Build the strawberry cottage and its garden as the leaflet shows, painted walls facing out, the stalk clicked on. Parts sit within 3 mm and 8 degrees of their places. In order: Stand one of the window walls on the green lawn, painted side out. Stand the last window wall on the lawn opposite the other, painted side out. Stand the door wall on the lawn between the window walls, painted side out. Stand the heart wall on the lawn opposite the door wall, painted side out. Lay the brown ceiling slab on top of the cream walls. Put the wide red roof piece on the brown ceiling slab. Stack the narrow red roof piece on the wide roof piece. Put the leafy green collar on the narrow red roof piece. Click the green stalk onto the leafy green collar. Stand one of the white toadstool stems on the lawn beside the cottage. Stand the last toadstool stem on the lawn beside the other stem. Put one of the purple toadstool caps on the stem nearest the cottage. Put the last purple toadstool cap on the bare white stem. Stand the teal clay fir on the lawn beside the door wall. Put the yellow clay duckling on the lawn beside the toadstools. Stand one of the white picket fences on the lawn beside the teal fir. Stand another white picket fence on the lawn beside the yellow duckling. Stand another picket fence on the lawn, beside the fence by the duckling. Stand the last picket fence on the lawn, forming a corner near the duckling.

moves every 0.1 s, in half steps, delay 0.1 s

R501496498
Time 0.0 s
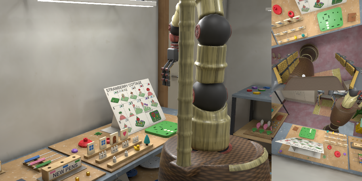C512 R549571625500600500579500562132e560453534

B501498500
B503492500
B505483500
R503500502 B507474500
B510466500
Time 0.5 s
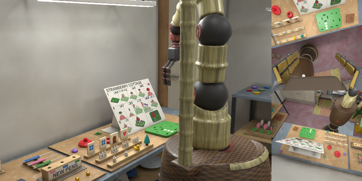C512 R551571629500600500579500562132e562453537

B513459500
B515452500
B516446500
B518441500
B519438500
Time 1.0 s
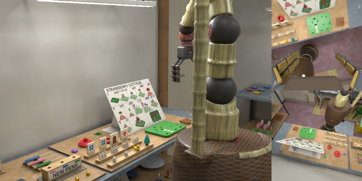C512 R566571651500600500579500562132e576453558

B520435500
B520433500
B520432500
B520433500
B520435500
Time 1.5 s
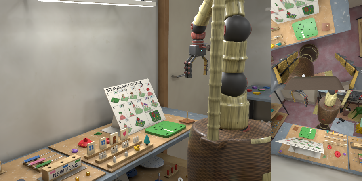C512 R588571682500600500579500562132e597453588

B519438500
B517442500
B516447500
B514452500
B512459500
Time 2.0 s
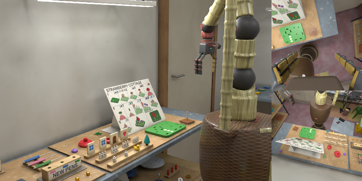C512 R607571709500600500579501562132e616452615

B510467500
B508475500
B505483500
B502492500
hold
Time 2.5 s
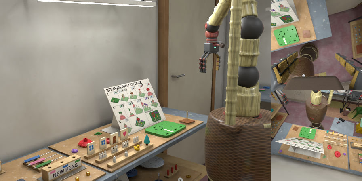C512 R615571721500600500578501562132e626452629

hold
hold
hold
R489502491500500500460
R471506479500498500460
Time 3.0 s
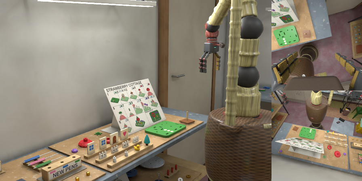C512 R615571721500600500579500562132e626453630

R448512462500496500460
R430518449500492500500
R416524441502486501500
R413524439501478503500
R411526438498472503460
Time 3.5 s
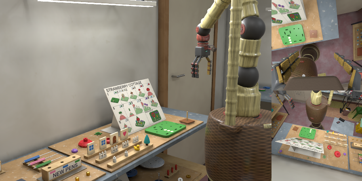C512 R598577710501600501573499568122e624452625

R413526439498470503460
R412526441499468502460
R413526439499466502460
R411526438498466503460
R413524439498466503460
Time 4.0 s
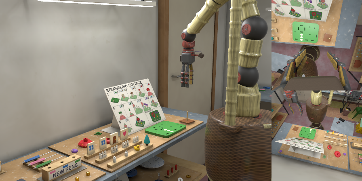C512 R574584694501600500551499586077e620453624

R413526439498466503460
R413526439498466503460
R413526439498466503500
R413526439498466503500
R413526439499466502500
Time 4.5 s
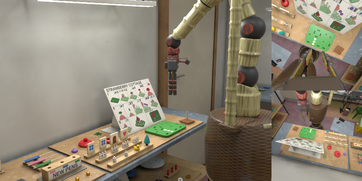C512 R550592677501600500522500598032e611455626

R412526441501468503500
R414526440498468503500
R414526440498466503500
R413526442498466503500
R413526439498466503500
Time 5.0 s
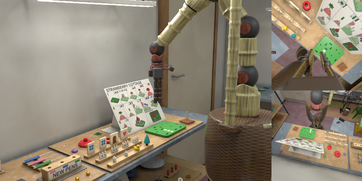C512 R526600661501600500491500600024e596459627

R413526439499466502500
R413526439499466502500
R412526441498466503500
R413524442498466503500
R413524442499466502500
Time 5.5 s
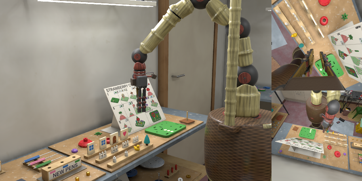C512 R502608645501600500461500592024e578467625

R412526441499466502500
R413526439498468503500
R413526442498468503500
R413524442499468502500
R413526442499470502500
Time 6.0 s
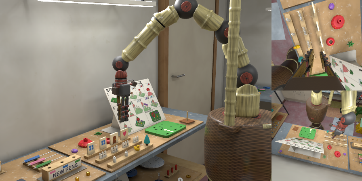C512 R478615629501600500435501576024e560478620

R413528442498476503500
R420528446498484503500
R438532456501490503500
R456536468501494503500
R477532485
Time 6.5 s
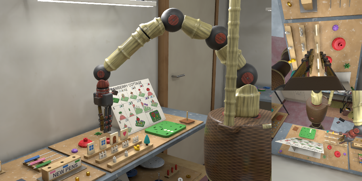C512 R457624615501600500423501564024e544493613

R493524496
R502510501
hold
R503496499
hold
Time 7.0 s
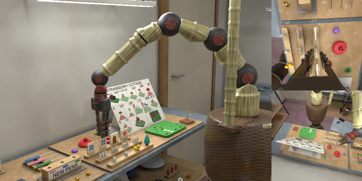C512 R455629614500600500423500564024e540497612

hold
hold
R504494500
R504492500
hold
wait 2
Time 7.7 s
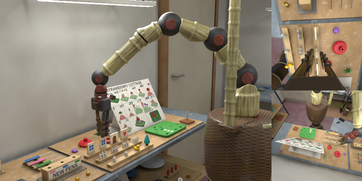C512 R455629614500600500423500564024e540497612

R504506500
R506518501
R506524501
R504522500498500499476
R503516499
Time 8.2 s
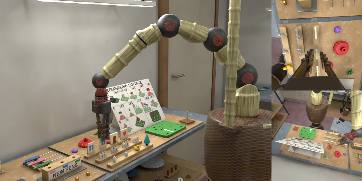C512 R456633614500600500423500564024e539499612

R502510501
R504504500
hold
R503496499
hold
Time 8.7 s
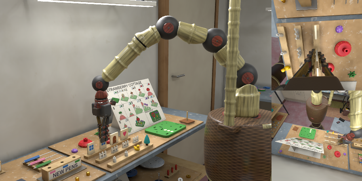C512 R456636614501600499423501564007e538501612

hold
hold
hold
R503482499501500503500
R506468501
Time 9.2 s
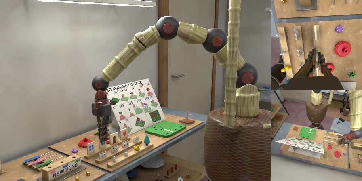C512 R456636614501600499423501564006e538501612

R516454509501502503500
R531448518500508500500
R558450532498522499500
R577456546501534498500
R588464556501544498500
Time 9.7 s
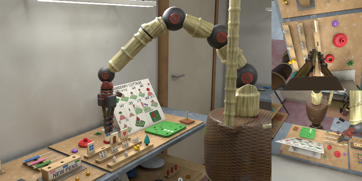C512 R464625619499600499431500572006e546491614

R586468560501550498500
R585476564499554497500
R581482568501554498500
R580490575501554498500
R576492577501554498500
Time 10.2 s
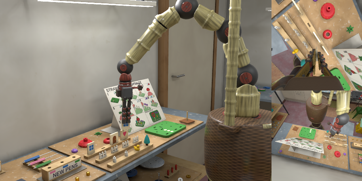C512 R487619637499600500472500596006e561478622

R575496579501554498500
R575498579501552498500
R575502579500552500500
R575506579500554500500
R575510579501554498500
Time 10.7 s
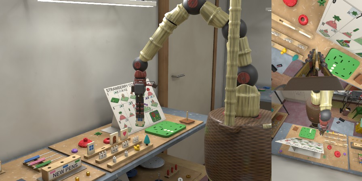C512 R506619658499600499521501598006e572473631

R573514578501552498500
R570518576503546499500
R565522571503540499500
R552530554501528498500
R537538537501514498500
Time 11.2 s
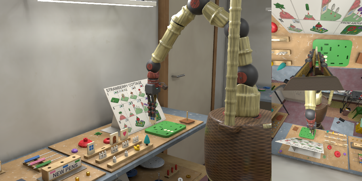C512 R524625678499600499561501580006e579473642

R519534520503506499500
R508524507
R503510499
hold
hold
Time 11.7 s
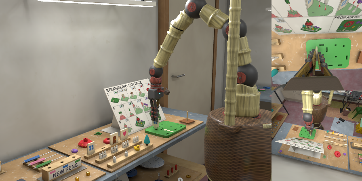C512 R528632682500600500564500577006e577477647

hold
hold
R503498499
R504500497
R504502497
R503504499
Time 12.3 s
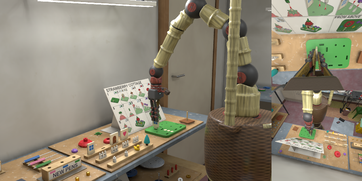C512 R528633682500600500564500577006e577477647

R503506499
R503506499
R503506499
R502506501
R502508501
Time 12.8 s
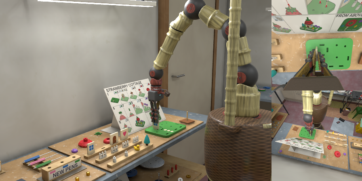C512 R528635682500600500564500577006e576479648

R503506499
R503502499
hold
hold
R503498499500500500511
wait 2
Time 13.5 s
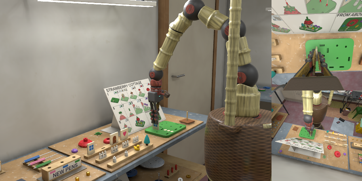C512 R528636682500600500564500577006e575480648

hold
R503496499
hold
hold
hold
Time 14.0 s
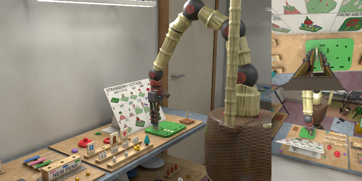C512 R528636682500600500564500577017e575480648

hold
R503482499
R501466498500500500506
R495454493499502502500
R486450483500504500500
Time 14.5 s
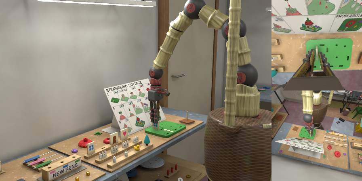C512 R527633682500600500564500577017e576478647

R463450463500512500500
R446456442500522500500
R436462434500532500500
R435468436500536500500
R437474437499538502500
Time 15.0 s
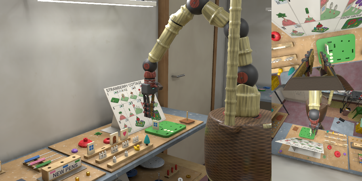C512 R518623672500600500573500568023e577473638

R439478438499538502500
R440480436497538501500
R438482435497538501500
R437484437499540502500
R438488435499540502500
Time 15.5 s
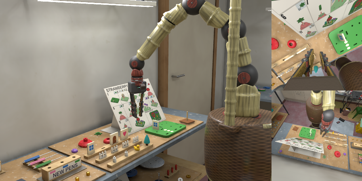C512 R499617653500600500594500535023e570474629

R438492435499538502500
R438494435499538502500
R437496437499538502500
R438498435499538502500
R438500435499538502500
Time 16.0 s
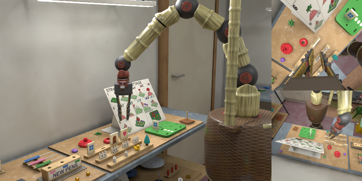C512 R483615637500600501600500503023e560478622

R438500435499538502500
R437504437499538502500
R438508435499538502500
R438508435499538502500
R438508435499538502500
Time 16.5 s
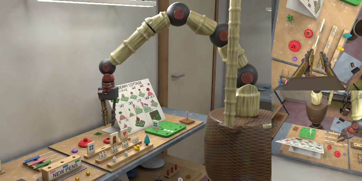C512 R463617618501600501593499464023e549487614

R436514434499536502500
R436518434498532503500
R448530446498522503500
R464536462499512502500
R482534479499506502500
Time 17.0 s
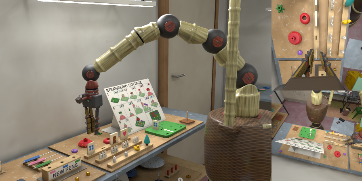C512 R446623601501600500579499438023e537501605

R494522494
R503508502
R504500500
hold
hold
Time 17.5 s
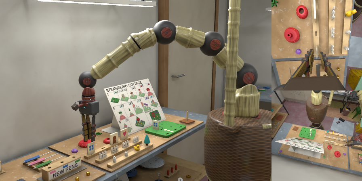C512 R443629598500600500577500436023e534506604

R504508500502500501500
R506518501
R506524501
R502522501500500500477
R503518499
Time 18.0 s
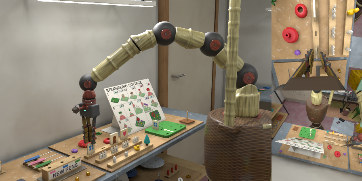C512 R443633598500600500577500436023e533508604

R503512499
hold
R504498500
hold
hold
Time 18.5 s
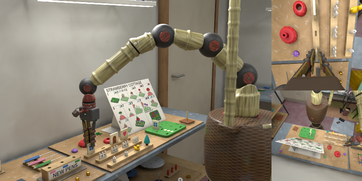C512 R443636598500600500577500436011e532510604

hold
hold
hold
R503484499
R504468500
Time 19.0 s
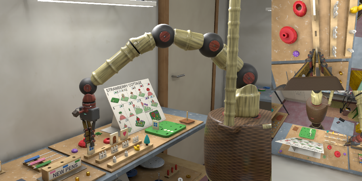C512 R443636598500600500577500436006e532510604

R511448509500498500500
R523438520500494500500
R542436540500488500500
R558440556500482500500
R568448566500472500500
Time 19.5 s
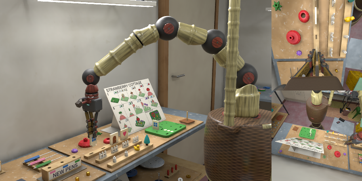C512 R447624603500600500580501440006e538500606

R569456569501466498500
R571464570501464498500
R569466569501464498500
R572470568501464498500
R574472569501464498500
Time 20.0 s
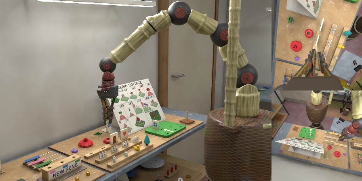C512 R466614621499600500594501466006e553484615

R574476572501462498500
R574480572501462498500
R573482571501464498500
R574486572501464498500
R574490572501464498500
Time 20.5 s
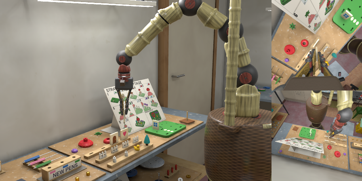C512 R485608641499600500600501500006e566474623

R574492572503464499500
R574496572503464499500
R576500573501464498500
R574506572501462498500
R573510571501462498500
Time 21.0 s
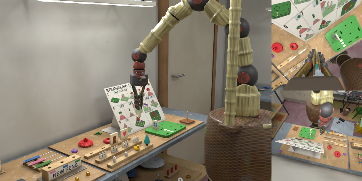C512 R505608660499600500594501533006e578469631

R573516571503464499500
R573520571503464499500
R574526569501464498500
R569534569501464498500
R563546563503470499500
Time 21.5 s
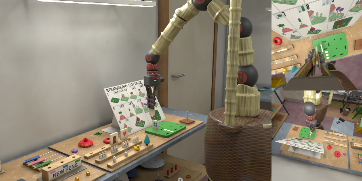C512 R524613679499600499577501563006e585469640

R555556554503478499500
R539560536503486499500
R524558518502492501500
R509542508502496501500
R505526503
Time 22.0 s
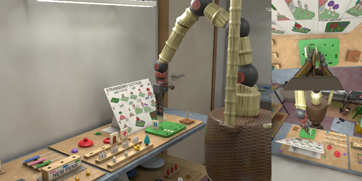C512 R535627691499600500564501576006e583475650

R503510499
R503502499
hold
hold
R503498499
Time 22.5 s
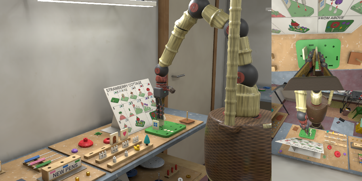C512 R536632692499600500564500577006e582478652

R502502501
R502506501
R503508499
R503506499
R503506499
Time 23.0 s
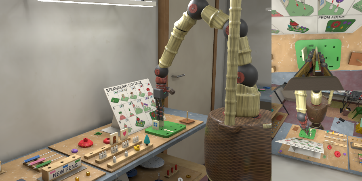C512 R536635692499600500564500577006e581479653

R503506499
R503506499
R503504499
hold
hold
R504498500500500500511
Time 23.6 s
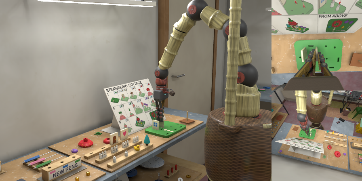C512 R536636692499600500564500577006e580480654

hold
hold
R503498499
hold
hold
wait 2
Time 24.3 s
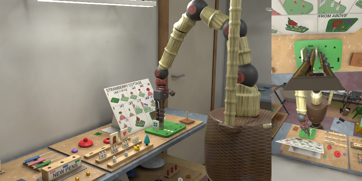C512 R536637692499600500564500577017e580480654

hold
R503482499
R501466498500500500506
R495454493500498500500
R485450482500494500500
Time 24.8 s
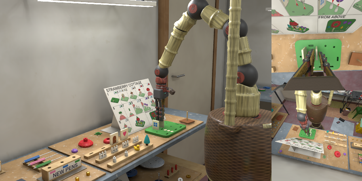C512 R536633692499600500564500577017e581478652

R462452462500480500500
R438458442500464500500
R425466430500450500500
R422470426498442499500
R422478426497440501500
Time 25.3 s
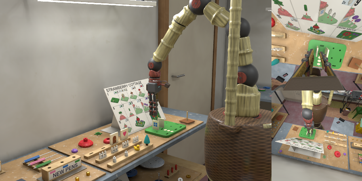C512 R523622680500600501543500590023e580473642

R422482426499440502500
R421486424499440502500
R420490423499438502500
R421496424497438501500
R419498424497440501500
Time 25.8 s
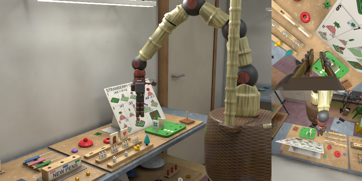C512 R502618660500600500487500599023e570475633

R419504424499440502500
R421508424499440502500
R425510426499442502500
R426514431499448502500
R440524443499464502500
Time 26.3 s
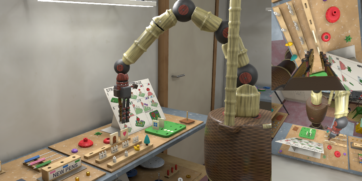C512 R479620640500600500437500577023e557482624

R456532459499480502500
R480530479499490502500
R497524494
R504512500
hold
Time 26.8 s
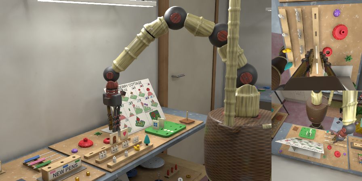C512 R469628630501600500423500563023e548491620

R503496499499502502500
hold
R503498499
R502506501
R502518501
